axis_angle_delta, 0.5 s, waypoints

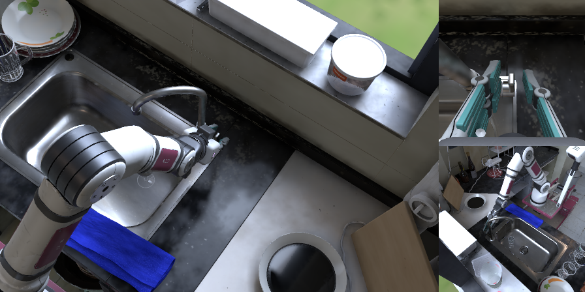R 956 -80 246, 72 0 -70, 0 -100 0, 30. Camera 361 -397 1438, 43 22 -88, 57 -82 7

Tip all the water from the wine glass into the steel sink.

position: -4.4 0.6 -0.1; rotation: -0.06 -0.95 -0.30 4.8
